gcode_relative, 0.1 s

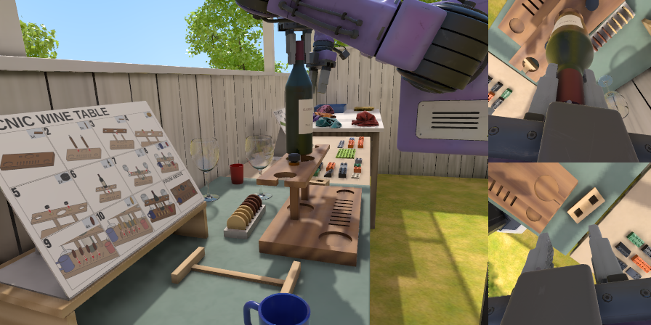R 433 -296 1124, 11 18 -98, 86 -51 0, 44. L 398 -46 1211, 0 1 -100, 71 70 0, 29. Base. Camera 68 790 1153, 51 -83 -24, -86 -51 -5

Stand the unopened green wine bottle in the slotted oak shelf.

T2 G91 G1 X0.0 Y0.0 Z-1.8 A0.0 B0.0 C-0.5 S18.6
